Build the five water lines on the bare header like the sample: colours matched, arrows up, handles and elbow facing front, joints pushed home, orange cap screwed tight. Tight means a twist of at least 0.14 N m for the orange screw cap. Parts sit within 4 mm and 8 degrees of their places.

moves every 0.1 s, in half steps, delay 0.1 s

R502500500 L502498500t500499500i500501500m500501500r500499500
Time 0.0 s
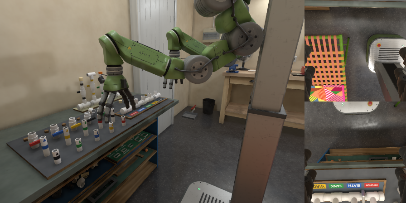C518 R530543472500600500446500416126t518426647i518574647m482574647r482426647e602508478 L466555395500600500554500584126t518574647i518426647m482426647r482574647e540514395

R497498505500502500500 L495494503500502500500t500494500i500506500m500506500r500494500
R489498515500506500500 L483490506t500488500i500512500m500512500r500488500
R482498527500510500500 L472484513500506500500t500489500i500511500m500511500r500489500
R477500541500514500500 L466480519500508500500t500491500i500511500m500511500r500489500
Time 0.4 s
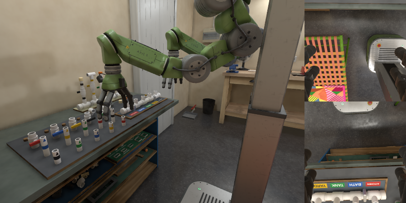C518 R529543474500600500444500417126t518426647i518574647m482574647r482426647e600508478 L464554396500600500555500583113t518564647i518436647m482436647r482564647e538513395

R477498553500520500500 L463478526500510500500t500494500i500511500m500511500r500489500
R478498566500524502500 L463478532500510502500t500495500i500511500m500511500r500489500
R483496579500528502500 L464478538500512502500t500495500i500511500m500511500r500489500
R490498591502530501500 L466478544500514500500t500493500i500511500m500511500r500489500
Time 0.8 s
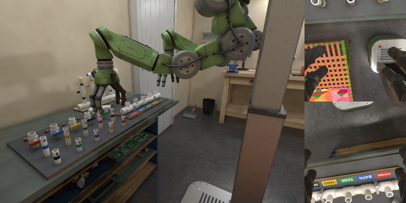C518 R523543486500600499432500427126t518426647i518574647m482574647r482426647e595508479 L456550402500600500561500579091t518556647i518449647m482449647r482551647e530509397

R498496604502534501500 L467476550500516500500t500492500i500511500m500511500r500489500
R507498616502536500500 L467476558500518502500t500492500i500511500m500511500r500489500
R520498627502540500500 L471478563500518502500t500491500i500512500m500512500r500488500
R532498632502544500500 L476480568500520502500t500491500i500511500m500511500r500489500e469474524
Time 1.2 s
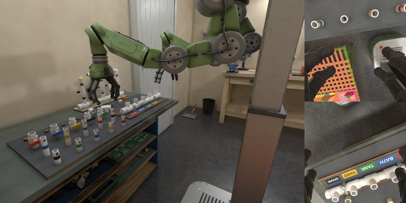C518 R523543508501600499416500446126t518426647i518574647m482574647r482426647e591508483 L448545413500600499570500571068t518546647i518462647m482462647r482538647e522505400

R549498636502546501500 L483480572502520501500t500491500i500505500m500505500r500495500e474472527
R566498638502548501500 L488480575502522501500t500489500i500504500m500504500r500496500
R586498635502548500500 L497482577500522500500t500496499i500508498m500508498r500492498
R599496629502550500500 L502482580500522500500t500485496i500525492m500525492r500475492
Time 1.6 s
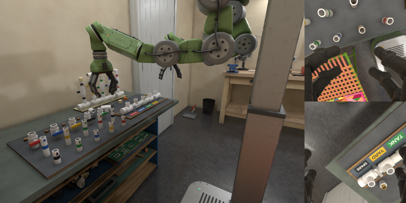C518 R533543536500600499403500476126t518426647i518574647m482574647r482426647e589508490 L444542428500600500580500560047t518533647i518470647m482470647r482530647e516500405

R616496621502550500500 L508486580502522500500t500496500i500499500m500499500r500501500
R627498610502552500500 L512488579502522501500
R638498595504550499500 L518490578502522501500
R646498580503550497500 L525492574500522500500
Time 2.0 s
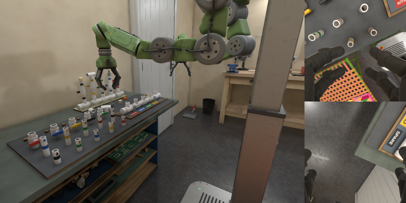C518 R557543561499600499401499512126t518426647i518574647m482574647r482426647e593507498 L445539445500600500588500547038t518528646i518474646m482474646r482526646e513497412

R648498563501548498500 L528492569500522500500e500500531
R646498547501546498500 L531494564502520500500
R643498534501544498500 L532496560502518500500
R635496521501540498500 L532496554500518500500
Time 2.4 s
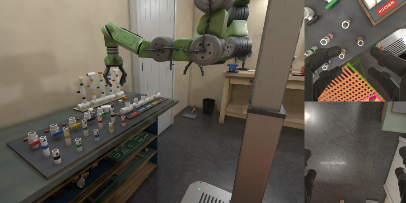C518 R587543574499600500410500544126t518426647i518574647m482574647r482426647e600508503 L451538459500600500594500533042t518529647i518471646m482471646r482529646e513496419

R624498508501536498500 L532498545500516500500
R609500499501532498500 L531498540502514500500
R577498495501524498500 L523498527
R536498495 L511498510502504500500
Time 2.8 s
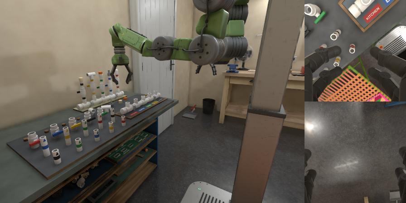C518 R611543576499600500424499565126t518426647i518574647m482574647r482426647e606508504 L457538469500600499598500522042t518529647i518471646m482471646r482529646e516495423

hold
hold
hold
hold
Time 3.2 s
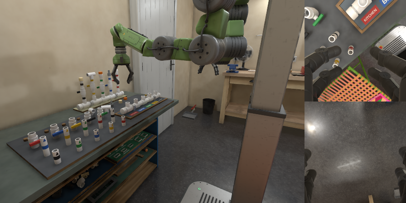C518 R613542576500600500426500567126t518426647i518574647m482574647r482426647e607508504 L458538470500600500598500521042t518529647i518471646m482471646r482529646e516495424

hold
R503496495 L503498495
hold
L501498496
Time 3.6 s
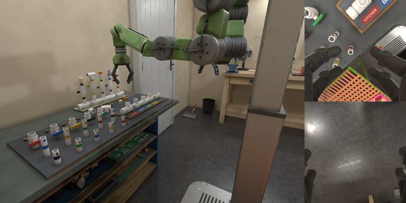C518 R614542576500600500426500567126t518426647i518574647m482574647r482426647e607508504 L458538470500600500598500521042t518529647i518471646m482471646r482529646e516495423

hold
hold
B501499500
B504494500
B509486500
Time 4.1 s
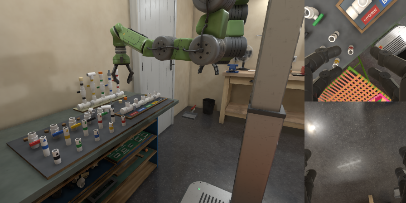C518 R613542576500600500426500567126t518426647i518574647m482574647r482426647e607508504 L458537470500600500598500521042t518529647i518471646m482471646r482529646e516495423

B516476501
B522466501
B528458501
B532451500
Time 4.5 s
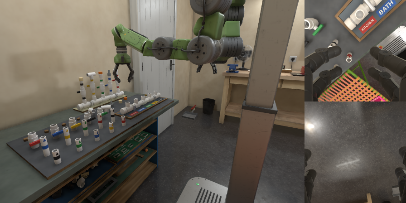C518 R613541588500600501426500567126t518426647i518574647m482574647r482426647e607508515 L458537482500600501598499521042t518529647i518471646m482471646r482529646e516495434

B535446500
B537443501
B538442501
B538443501
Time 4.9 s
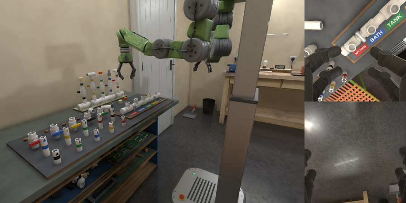C518 R612542616500600500425500567126t518426647i518574647m482574647r482426647e607508541 L457538510500600500598500522042t518529647i518471646m482471646r482529646e516495460

B536445501
B534450501
B529456501
Re498488500 B525463501
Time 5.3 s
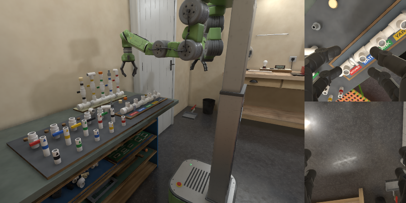C518 R612543643500600500425500567126t518426647i518574647m482574647r482426647e606508568 L457538536500600500598500522042t518529647i518471646m482471646r482529646e515495487

B519471500
Re500488500 Le499502502 B513481500
B506491500
hold
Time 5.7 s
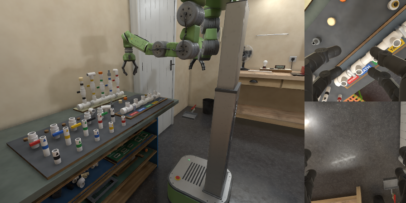C518 R611543656500600500425500566126t518426647i518574647m482574647r482426647e605506582 L456537549500600500598500522042t518529647i518471646m482471646r482529646e515496501

hold
hold
hold
hold
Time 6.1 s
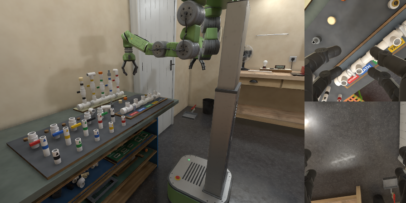C518 R611542654500600501425500566126t518426647i518574647m482574647r482426647e605506582 L456537547500600500598500522042t518529647i518471646m482471646r482529646e515496502

hold
hold
hold
hold
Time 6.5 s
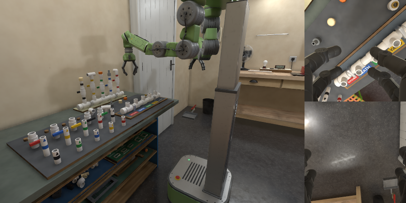C518 R611542656500600500425500566126t518426647i518574647m482574647r482426647e605506583 L456538549500600500598500522042t518529647i518471646m482471646r482529646e515496502

hold
R501502498 L501502498
R500514500e500514502 L500512500e499514502
R500530500e500530502 L500530500e498530500
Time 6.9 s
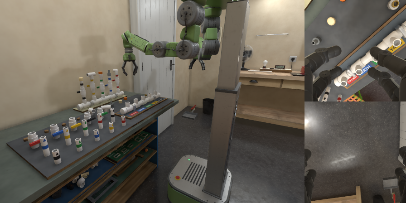C518 R611543655500600500425500566126t518426647i518574647m482574647r482426647e605506583 L457538548500600500598500522042t518529647i518471646m482471646r482529646e515496502

R500544498e500544500 L501546498e500544500
R501550498e500552500 L501554498e500550500
R501550496e500552500 L501550496e500550500
R501546496e500548500 L501546496e498548500
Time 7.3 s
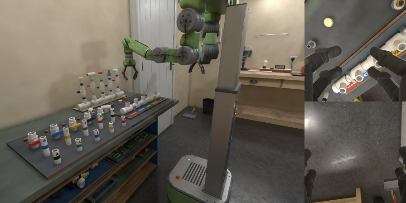C518 R611551655500600500425500566126t518426647i518574647m482574647r482426647e605514583 L457547549500600500598500522042t518529647i518471646m482471646r482529646e515504502

R501542498e500546500 L501542498e498546500
R501532498e500538502 L501534498e499540502
R501516498e500520502 Le497524503
hold
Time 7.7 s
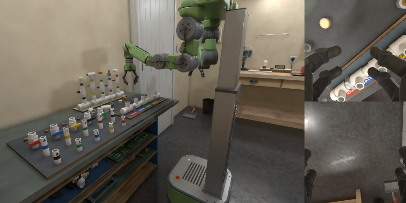C518 R611561655500600500425500566126t518426647i518574647m482574647r482426647e605524583 L457556548500600500598500522042t518529647i518471646m482471646r482529646e515513502

hold
L501502498
R500500498 L501502498
R500500498 L500502498
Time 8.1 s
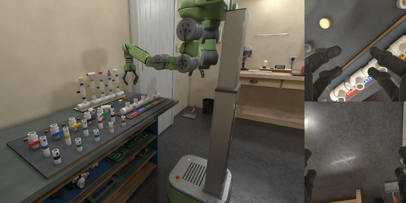C518 R611561655500600500425500566126t518426647i518574647m482574647r482426647e605524583 L457556548500600500598500522042t518529647i518471646m482471646r482529646e515514503

L492512508
L483528523
L473544538
L465556548
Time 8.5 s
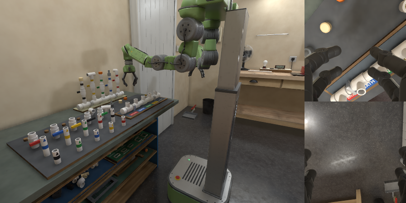C518 R611561655500600500425500566126t518426647i518574647m482574647r482426647e605524583 L454560552501600500598499522042t518529647i518471646m482471646r482529646e513515504

L460562554
L459564556
L460560554
L465556548
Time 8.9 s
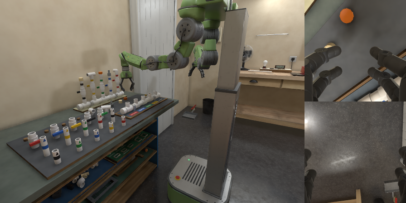C518 R611561655500600500425500566126t518426647i518574647m482574647r482426647e605524583 L446573563502600499598499522042t518529647i518471646m482471646r482529646e505516513

L471548540
L475538533
L487522520
hold
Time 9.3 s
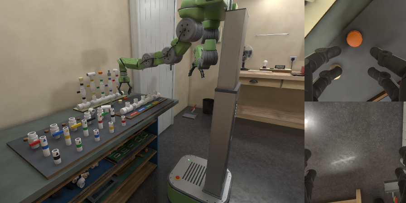C518 R611561655500600500425500566126t518426647i518574647m482574647r482426647e605524583 L440582571501600499598499522042t518529647i518471646m482471646r482529646e497512521

hold
hold
L503510497500488502500
L504520499500476502500
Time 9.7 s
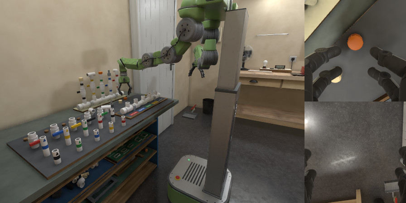C518 R611561655500600500425500566126t518426647i518574647m482574647r482426647e605524583 L439583572500600500597500523042t518529647i518471646m482471646r482529646e497512521

L506528499500470500500
L504530499500474500500
L505536497500484500500
L503538497e499512502
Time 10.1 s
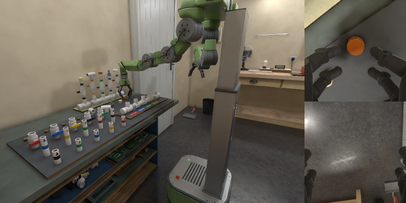C518 R611561655500600500425500566126t518426647i518574647m482574647r482426647e605524583 L440589572500600499591500541042t518529647i518471646m482471646r482529646e497513522

L501524498
L501510498
hold
hold
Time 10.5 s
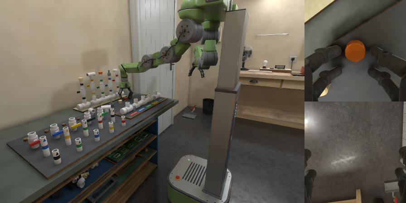C518 R611561655500600500425500566126t518426647i518574647m482574647r482426647e605525583 L440594572500600499591500542042t518529647i518471646m482471646r482529646e497515522

L501496496t500497500i500503500m500503500r500497500
Lt500491500i500508500m500508500r500492500
Lt500488500i500512500m500512500r500488500
Lt500495500i500505500m500505500r500495500
Lt500491497i500513496m500513496r500487496
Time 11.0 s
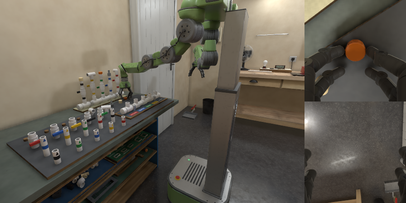C518 R611561655500600500425500566126t518426647i518574647m482574647r482426647e605525583 L440594572500600500591500541027t518521647i518478647m482478647r482522647e497515522

Lt500478490i500531485m500528486r500472486
Lt500468482i500545472m500541474r500459474
Lt500467480i500545470
Lt500466481i500547471m500529481r500471481
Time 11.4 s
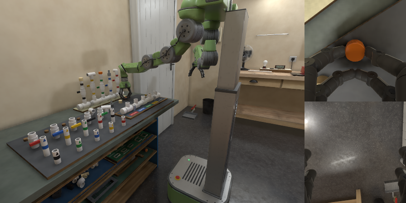C518 R611561655500600500425500566126t518426647i518574647m482574647r482426647e605525583 L440594572500600500591500541022t518518646i518480646m482495640r482505640e497515522

Lt500467482i500546471
hold
L501496498t500468483m500528481r500472481
L501486496t500469483i500546472
L505472497t500469484i500545473m500527482r500473482
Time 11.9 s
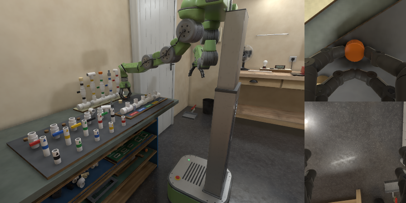C518 R611561655500600500425500566126t518426647i518574647m482574647r482426647e605525583 L440594572500600500591500541022t518517645i518480646m482495641r482505641e497515522

L520468497
L539468498
L564472498t500470484i500544474m500526483r500474483
L581472500
